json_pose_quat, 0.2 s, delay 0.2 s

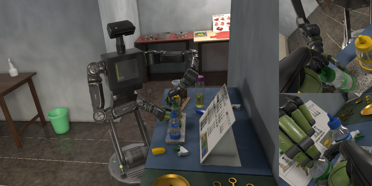R 475 160 910, 22 91 -34, 97 -24 1, 47, tips 15 13 125, 23 75 125, 7 75 125, -10 43 56, -22 42 51. L 474 170 973, 0 2 -100, 68 74 2, 50, tips 15 -14 124, 23 -79 125, 6 -79 125, -10 -40 66, -22 -39 59. Base. Camera 1596 -424 1642, -87 29 -41, 36 93 -11
{"right": {"position": [0.475, 0.160, 0.910], "rotation": [0.352, -0.643, -0.508, -0.452], "gripper": 0.047, "thumb": [0.015, 0.013, 0.125], "index": [0.023, 0.075, 0.125], "middle": [0.007, 0.075, 0.125], "ring": [-0.010, 0.043, 0.056], "little": [-0.022, 0.042, 0.051]}, "left": {"position": [0.474, 0.170, 0.973], "rotation": [0.001, -0.364, -0.932, -0.009], "gripper": 0.050, "thumb": [0.015, -0.014, 0.124], "index": [0.023, -0.079, 0.125], "middle": [0.006, -0.079, 0.125], "ring": [-0.010, -0.040, 0.066], "little": [-0.022, -0.039, 0.059]}, "base": [0.000, 0.000, 0.000]}

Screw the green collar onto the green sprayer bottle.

{"right": {"position": [0.474, 0.161, 0.910], "gripper": 0.032, "thumb": [0.016, 0.039, 0.120], "index": [0.022, 0.062, 0.123], "middle": [0.006, 0.063, 0.121], "little": [-0.021, 0.041, 0.051]}, "left": {"position": [0.474, 0.171, 0.975], "rotation": [-0.001, 0.069, -0.998, -0.006], "gripper": 0.051, "index": [0.023, -0.080, 0.125]}}
